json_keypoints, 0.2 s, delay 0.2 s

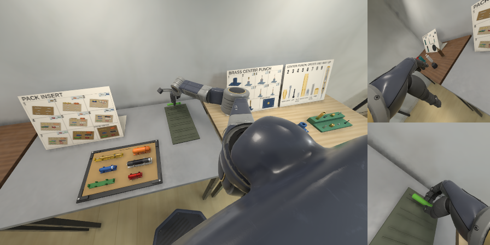R 662 -439 72, 0 0 -100, 90 -43 0, 9, tips 15 34 124, 23 58 125, 5 58 125, -10 42 59, -22 41 53. L 484 425 255, 33 18 -93, -82 -43 -37, 96, tips 15 12 123, 21 -106 124, 4 -106 125, -13 -107 122, -28 -104 102. Base. Head -40 48. Camera 94 -52 626, 51 -43 -74, -64 -77 0
{"right": {"points": [662.0, -438.9, 192.0, 649.3, -432.3, 72.0, 675.6, -445.0, 72.0], "thumb": [14.8, 34.0, 124.1], "index": [23.3, 58.4, 125.1], "middle": [5.5, 57.9, 125.4], "ring": [-9.8, 41.8, 58.7], "little": [-21.8, 40.7, 53.5]}, "left": {"points": [444.4, 403.8, 366.1, 436.2, 400.0, 233.1, 531.3, 450.4, 276.4], "thumb": [15.0, 12.0, 123.1], "index": [21.1, -105.7, 124.2], "middle": [4.0, -106.2, 125.3], "ring": [-12.5, -106.9, 121.5], "little": [-28.1, -104.4, 102.2]}, "base": [0.0, 0.0, 0.000], "head": [-0.697, 0.837]}

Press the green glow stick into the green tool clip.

{"right": {"points": [632.6, -352.4, 205.0, 623.7, -347.6, 85.0, 641.7, -356.3, 85.0], "thumb": [16.9, 56.9, 115.1], "index": [22.1, 46.9, 121.3], "middle": [5.1, 45.7, 119.8], "ring": [-9.9, 42.4, 57.2], "little": [-20.9, 41.7, 51.8]}, "left": {"points": [444.9, 404.0, 365.7, 436.6, 400.2, 232.8, 531.8, 450.6, 276.0]}, "base": [0.1, -0.1, 0.000]}
